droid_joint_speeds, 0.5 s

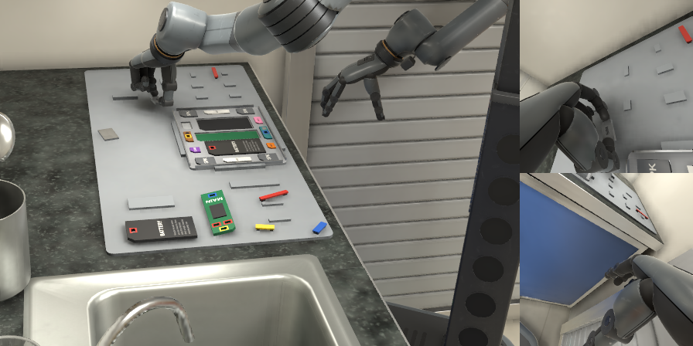R joints -40 35 -45 111 -45 -34 65, 231 -140 767, 0 0 -100, 98 17 0, 96, tips 17 -13 122, 29 106 123, 6 107 125, -18 107 121. L joints 30 47 -63 93 31 -35 32, 574 141 841, 2 0 -100, -85 52 -2, 14, tips 17 -24 108, 26 -66 110, 6 -44 71, -13 -40 62. Torso joints 782. Camera -101 1579 1546, 26 -84 -48, -94 -32 5

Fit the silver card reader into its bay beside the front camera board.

[0.01, 0.00, 0.00, 0.00, 0.01, 0.00, 0.00, 0.00, 0.000, 0.000, 0.000, 0.000, 0.000, 0.000, 0.000, 0.000, 0.000, 0.000, 0.000, 0.000, -0.11, 0.61, -0.23, 0.44, 0.34, 0.55, -0.58, 1.00, 0.000, 0.000, 0.000, 0.000, 0.000, 0.000, 0.000, 0.000, -0.007, 0.000, -0.002, -0.007, 0.000]
